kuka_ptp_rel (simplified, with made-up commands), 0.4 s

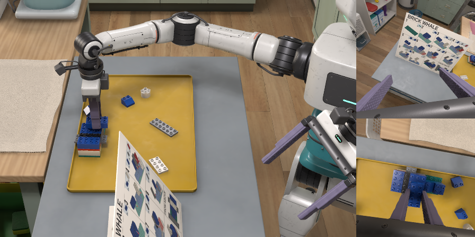R joints -54 91 61 63 -93 97 32, 327 -701 85, -1 0 -100, -85 -52 1, 30. L joints 108 21 -75 86 96 -73 43, 541 -53 323, 38 -52 -76, -51 -81 30, 128. Torso joints 341. Base. Camera 1401 172 1185, -68 -38 -62, -49 87 1

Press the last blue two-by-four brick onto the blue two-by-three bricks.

R: PTP_REL {A1 3.54, A2 7.75, A3 -12.72, A4 -8.21, A5 8.92, A6 -5.12, A7 0.09}
R: GRIP(20.4)
L: PTP_REL {A1 -0.13, A2 -0.01, A3 0.02, A4 0.06, A5 -0.12, A6 0.03, A7 0.03}
SET_torso({t1 0.8})
